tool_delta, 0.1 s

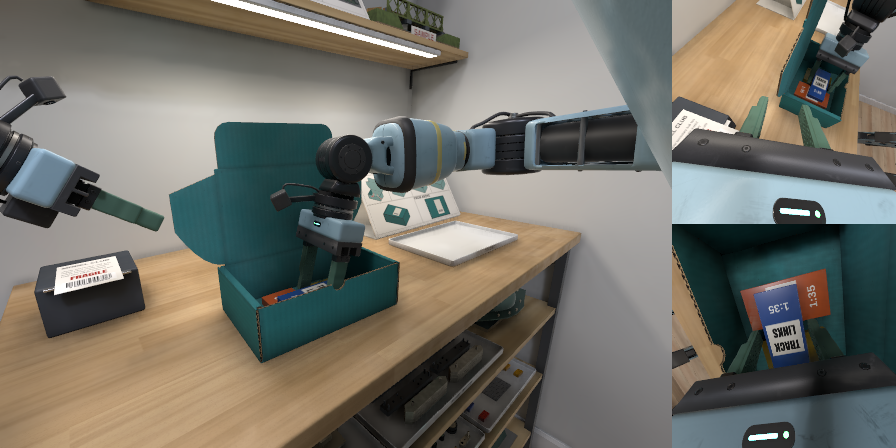R -33 232 447, -21 97 -15, -60 0 80, 64. L -245 92 379, 51 57 64, 78 1 -63, 44. Base. Camera 1086, 0 26 96, 100 1 0

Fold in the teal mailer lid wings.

R505500480500500500500 B500500500
